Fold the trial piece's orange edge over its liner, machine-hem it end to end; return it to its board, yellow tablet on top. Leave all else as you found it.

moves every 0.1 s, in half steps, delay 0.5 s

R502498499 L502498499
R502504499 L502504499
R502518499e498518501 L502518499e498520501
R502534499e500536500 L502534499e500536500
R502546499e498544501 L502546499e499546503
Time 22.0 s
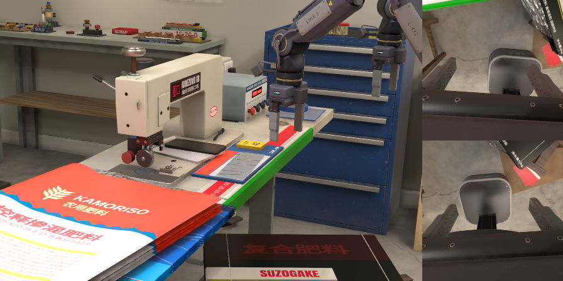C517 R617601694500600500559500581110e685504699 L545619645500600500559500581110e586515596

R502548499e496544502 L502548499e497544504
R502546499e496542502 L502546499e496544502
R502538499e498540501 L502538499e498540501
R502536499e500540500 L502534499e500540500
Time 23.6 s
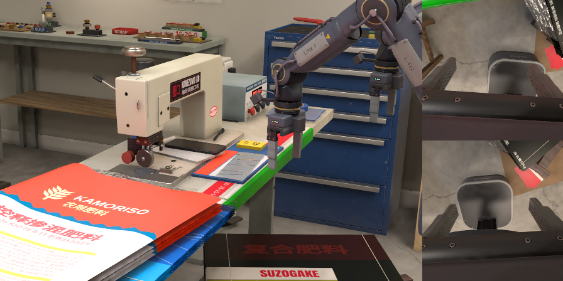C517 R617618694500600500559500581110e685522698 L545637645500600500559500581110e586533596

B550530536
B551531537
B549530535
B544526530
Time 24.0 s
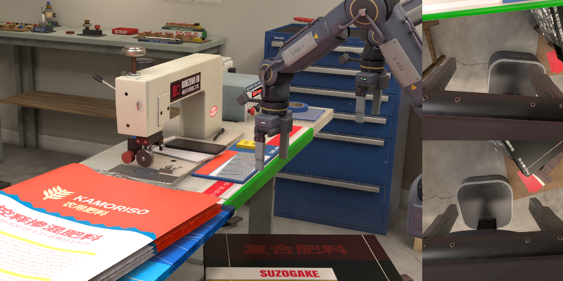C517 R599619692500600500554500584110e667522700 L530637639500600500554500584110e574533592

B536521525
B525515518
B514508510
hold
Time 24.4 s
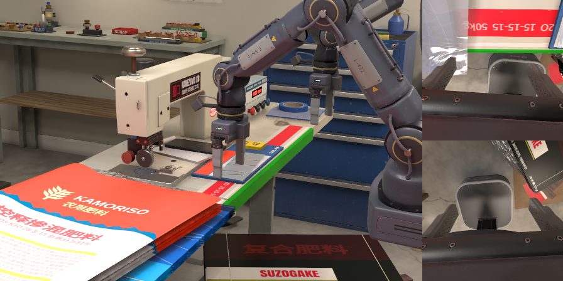C517 R566619684500600500545500589110e632522700 L503637624500600500545500589110e552533583

hold
hold
hold
hold
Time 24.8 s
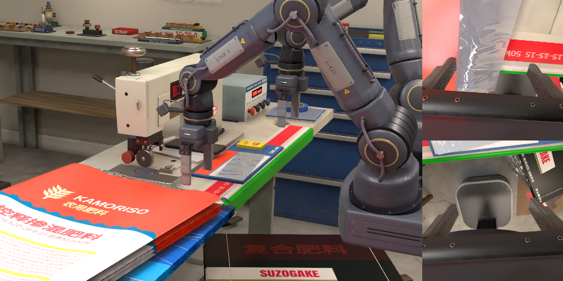C517 R549619679500600500539500592110e615522699 L489637615500600500539500592110e541532577

hold
hold
hold
hold
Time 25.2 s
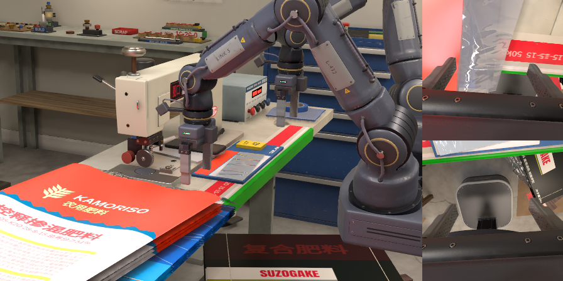C517 R549619679500600500539500592110e615522699 L490637615500600500539500592110e541533577

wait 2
R491508513500482500460 L509500524500482500460
R477518527498462501500 L515502550498462501500
R471526536497450499500 L520506568497450499500
R466528541497444499500 L523506575497444499500
R468528540498444501500 L523504575497444499500
R467530542498442501500 L525504579500442500500
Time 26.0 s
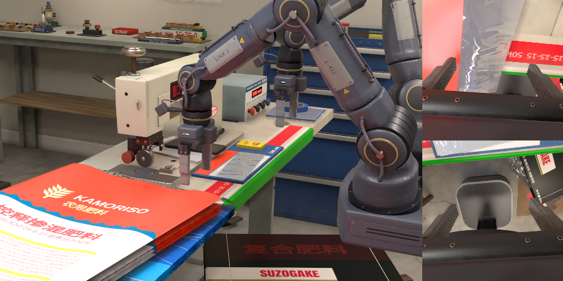C517 R549619679500600500538500593110e613522699 L490637616500600500538500593110e540533578

R466530541500440500500 L527506578500440500500
R466528541500442500500 L525506575497442499500
R466528541497442499500 L523504575497442499500
R467530542497442499500 L525506579500442500500
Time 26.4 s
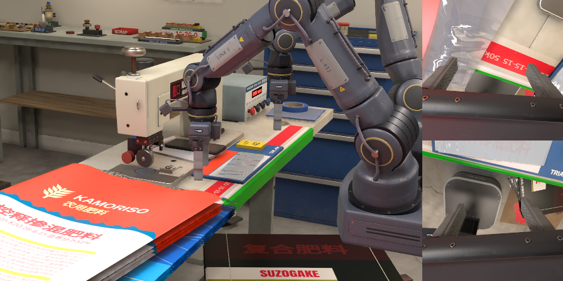C517 R542625687501600498500502600072e605525703 L494638631501600498500502600092e540534591

R466530541498440501500 L525506579500440500500
R466528541498442501500 L523504575497442499500
R467526538498444501500 L522504574497446499500
R471526536500448500500 L522506569498448501500
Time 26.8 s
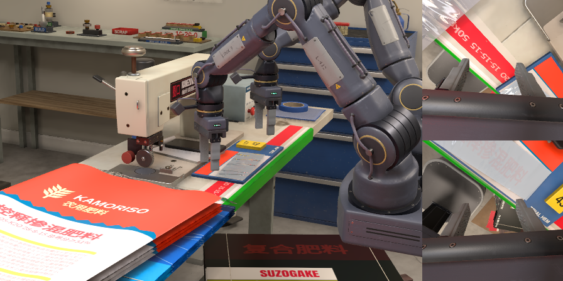C517 R534631697503600498457503590070e597531709 L499640648503600497457504590070e542536605

R476520529500458500500 L517504554500458500500
R481514520500470500500 L514502538500468500500
R491506509500484500500 L507500519500482500500
hold
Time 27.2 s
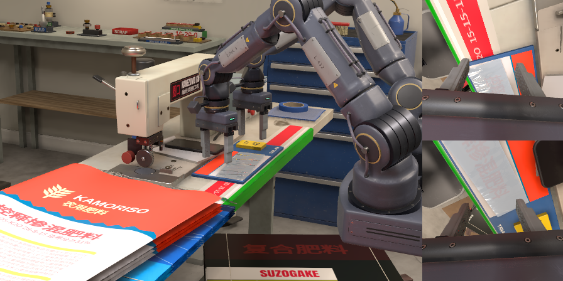C517 R526638706504600497422505563070e589539715 L504641666504600497422505563070e545540619

hold
hold
hold
hold
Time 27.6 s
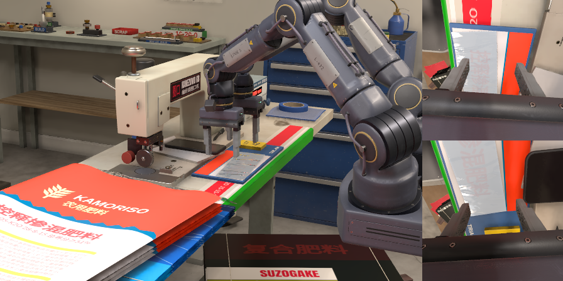C517 R521643712505600498408506539070e586544718 L507642677505600497408506538070e547544626

L501498497
R501496497
L503498496
R501498497
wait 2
R505524491502494508500 L508524489503496507500
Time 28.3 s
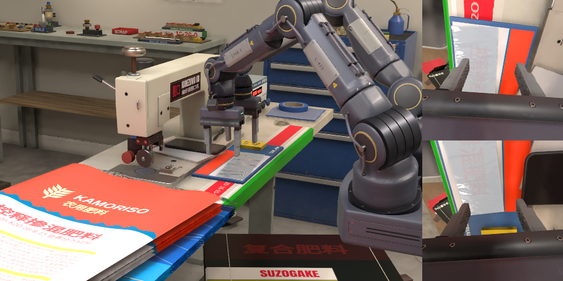C517 R521642712505600498408506538070e586544718 L507642677505600498407506537070e547543626

R506548486505490515500 L516546483507492514500
R507546488504492513500 L516544483504492513500
R505532491504494509500 L512532488503494510500
R502522495 L505522493
R501512497501498502500 L503514496
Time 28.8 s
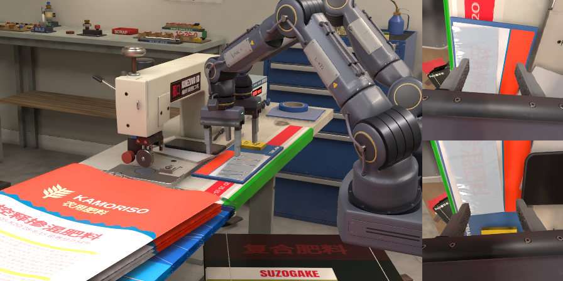C517 R521643712504600498407505538070e586544718 L507643677504600498407505537070e548543626

R501506497
L502502499
hold
hold
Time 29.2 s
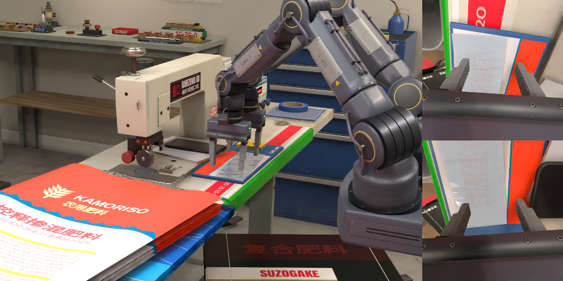C517 R522652710496600502405496532070e585545718 L510652674496600501405496532070e551542628

R499502498500504500500 L497500499501502502500
R499502498501510502500 L492500502501506502500
R498500496501510502500 L487500502500508500500
R496500497499508503500 L487500502500508500500
R496500497499508503500 L487500502501508502500
